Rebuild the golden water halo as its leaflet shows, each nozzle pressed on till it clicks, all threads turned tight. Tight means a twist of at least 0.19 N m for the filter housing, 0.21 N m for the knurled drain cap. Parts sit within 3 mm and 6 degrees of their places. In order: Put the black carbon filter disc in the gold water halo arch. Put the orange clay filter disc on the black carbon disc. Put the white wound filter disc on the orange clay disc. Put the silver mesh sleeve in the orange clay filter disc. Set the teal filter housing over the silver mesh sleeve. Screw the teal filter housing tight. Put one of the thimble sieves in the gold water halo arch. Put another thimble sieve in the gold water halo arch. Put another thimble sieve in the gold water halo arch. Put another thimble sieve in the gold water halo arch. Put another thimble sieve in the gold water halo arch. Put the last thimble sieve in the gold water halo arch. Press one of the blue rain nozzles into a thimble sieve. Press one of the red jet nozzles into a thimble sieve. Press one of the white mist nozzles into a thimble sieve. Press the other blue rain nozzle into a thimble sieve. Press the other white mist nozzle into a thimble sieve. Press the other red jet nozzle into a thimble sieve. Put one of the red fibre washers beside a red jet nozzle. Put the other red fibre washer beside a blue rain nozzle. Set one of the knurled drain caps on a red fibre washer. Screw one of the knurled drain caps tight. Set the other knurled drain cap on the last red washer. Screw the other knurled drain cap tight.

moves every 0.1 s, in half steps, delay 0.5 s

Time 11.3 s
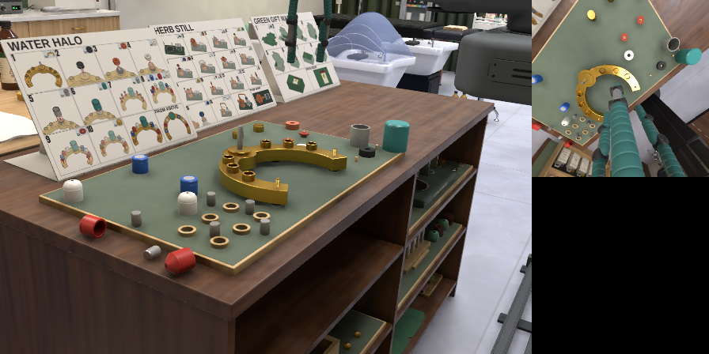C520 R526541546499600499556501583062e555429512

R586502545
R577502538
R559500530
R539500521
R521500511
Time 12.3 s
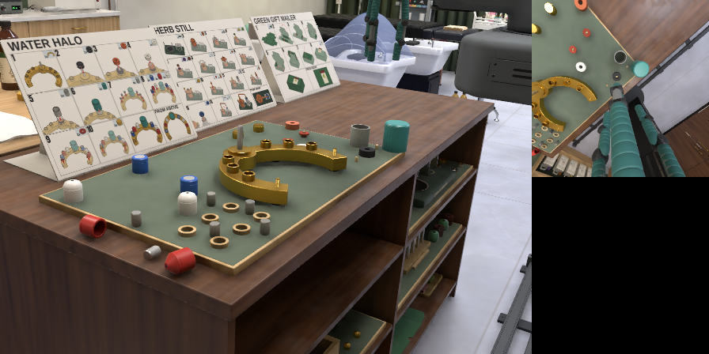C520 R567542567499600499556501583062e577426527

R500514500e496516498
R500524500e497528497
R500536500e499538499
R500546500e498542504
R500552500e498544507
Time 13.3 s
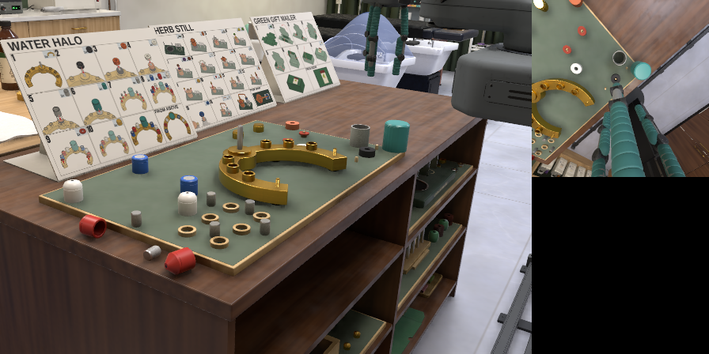C520 R568551568500600499556501583062e577434528

R500538500e500538500
R501536499e500538500
R499538499e500538500
R499538499e500540500
R500538500e500540500
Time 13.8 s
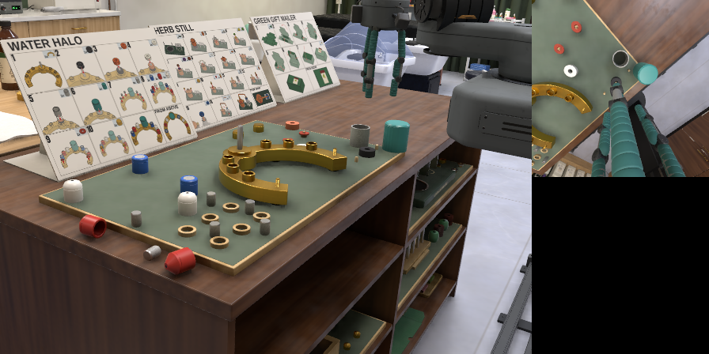C520 R568563568500600499556501583062e577445528

R501538501e500540500
R500538500e500540500
R500538500e500540500
R500532500e502538496
R500522500e502530493
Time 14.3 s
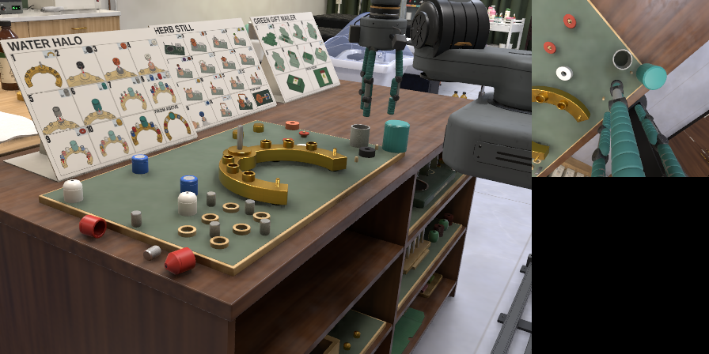C520 R568572568500600499556500583062e577456528

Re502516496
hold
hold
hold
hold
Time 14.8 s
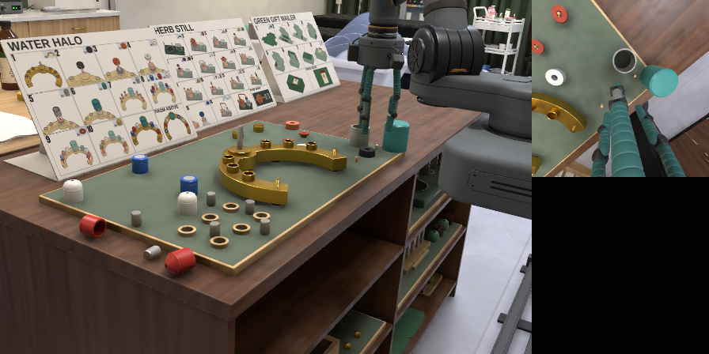C520 R568583568500600499556501583062e577466528

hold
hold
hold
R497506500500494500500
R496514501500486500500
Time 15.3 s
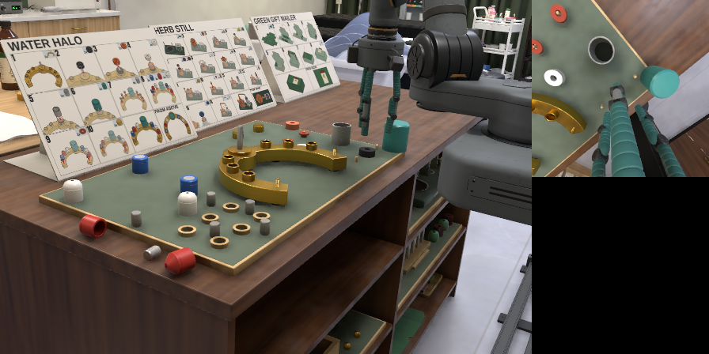C520 R568584568500600499556500583062e577468527

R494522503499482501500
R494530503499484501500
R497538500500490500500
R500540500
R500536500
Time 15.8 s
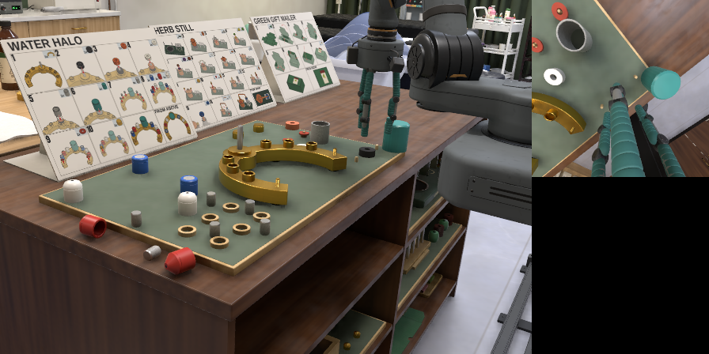C520 R568584568500600499553500585062e577468527

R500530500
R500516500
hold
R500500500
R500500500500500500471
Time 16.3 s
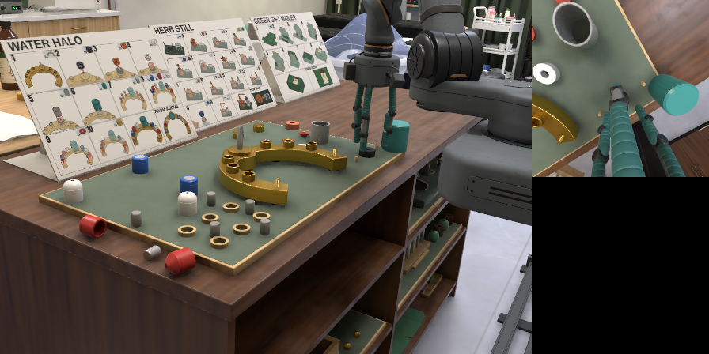C520 R567594568500600499544501590062e575472534

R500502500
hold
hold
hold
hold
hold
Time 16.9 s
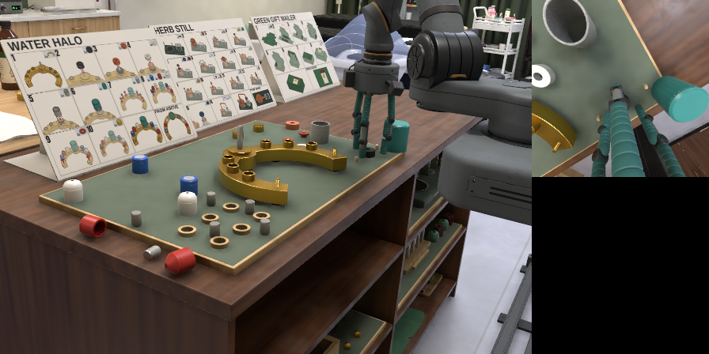C520 R567597568500600499545501590060e575474537

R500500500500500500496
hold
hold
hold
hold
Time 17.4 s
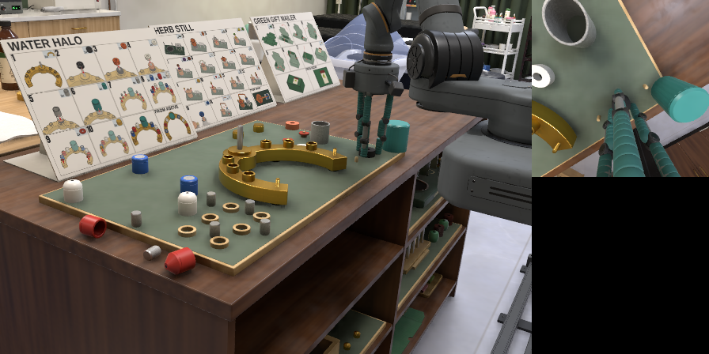C520 R567597568500600499545501590036e575474537

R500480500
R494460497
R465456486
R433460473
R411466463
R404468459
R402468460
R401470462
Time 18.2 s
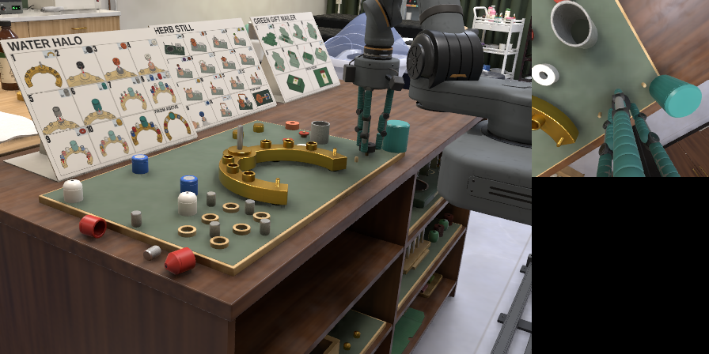C520 R567593568500600499545501589036e575471534

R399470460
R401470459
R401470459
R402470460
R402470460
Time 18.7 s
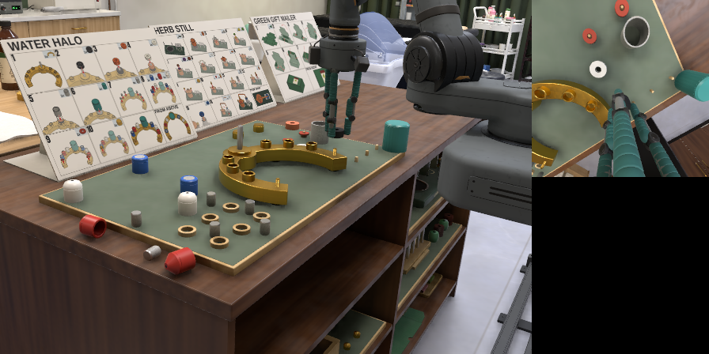C520 R546584560501600499545500590036e565469521

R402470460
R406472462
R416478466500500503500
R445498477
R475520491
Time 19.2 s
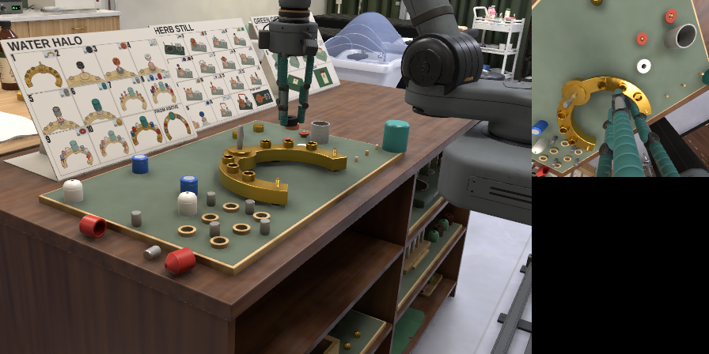C520 R516574547501600499545501590036e553471513

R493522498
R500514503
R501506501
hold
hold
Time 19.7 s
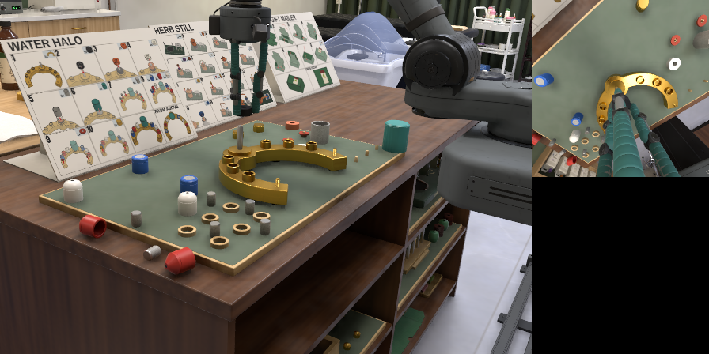C520 R494568538501600499544501590036e541476509

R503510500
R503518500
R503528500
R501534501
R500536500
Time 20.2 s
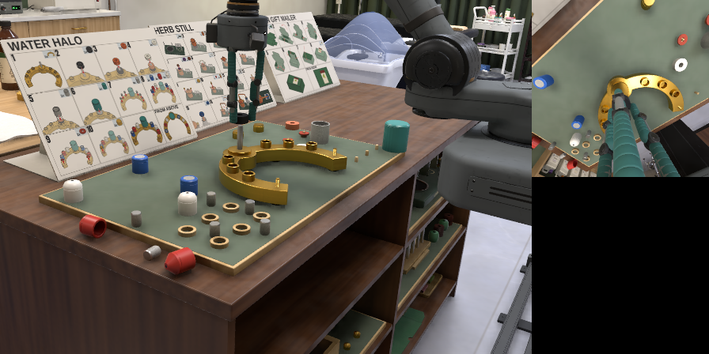C520 R493572538500600499545501590036e540477510

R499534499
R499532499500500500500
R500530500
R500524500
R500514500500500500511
